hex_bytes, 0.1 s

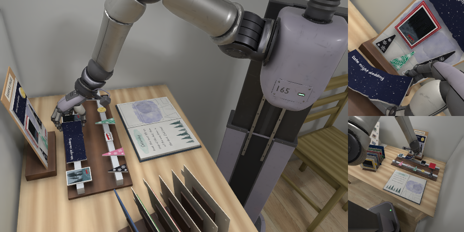R -250 539 614, 0 100 0, -94 0 -34, 46, tips 13 10 104, 20 70 105, 5 68 105, -9 34 55. Base. Camera 623, 7 61 79, 99 -11 0

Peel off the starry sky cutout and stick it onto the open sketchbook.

7FA7FD80A8008008006BC800800800800800800800800800800800800800800800
